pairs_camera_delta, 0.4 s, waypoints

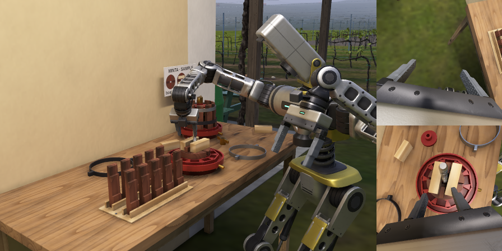R -4 31 1543, 12 72 69, 97 6 -23, 58. L 260 74 927, -40 92 5, -42 -23 88, 110. Base. Camera 598, -1 -97 -26

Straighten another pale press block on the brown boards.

R: position x=+31 y=-1 z=-14 rotation rx=+0.0 ry=-34.6 rz=-9.3 grip=+52 | L: position x=+0 y=+0 z=+0
